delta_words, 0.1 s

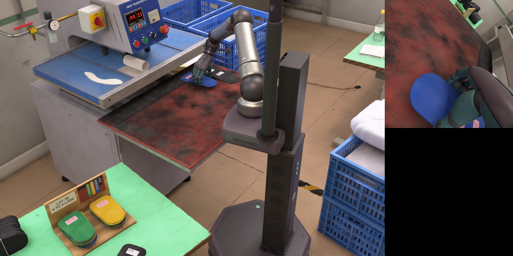R 9 1128 2033, -7 100 3, -58 -2 -81, 88, tips 15 -11 123, 21 92 126, 4 93 125, -12 87 122, -28 88 109. Base. Camera 1296, -3 58 82, 100 5 0

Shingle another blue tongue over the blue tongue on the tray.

R left 1 down 11 away 3 tipaway 0 close 15t500506501i500495500m500498500r500499500 B500500500
